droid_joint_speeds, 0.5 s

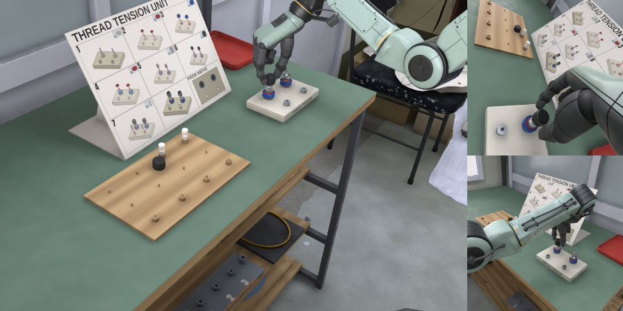R joints 12 26 83 34 -92 -60, 673 2 94, 0 0 -100, 57 82 0, 14, tips 7 34 150, 34 79 151, 8 54 84, -13 51 75. Torso joints 761. Camera 4 1029 721, 48 -64 -59, -77 -63 6

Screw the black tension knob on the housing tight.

[0.00, 0.00, 0.00, 0.00, 0.00, 0.00, 1.00, 0.018, 0.021, -0.001, -0.009, -0.023, -0.005, 0.000, 0.000, 0.000, 0.000, 0.000, 0.000, 0.000]
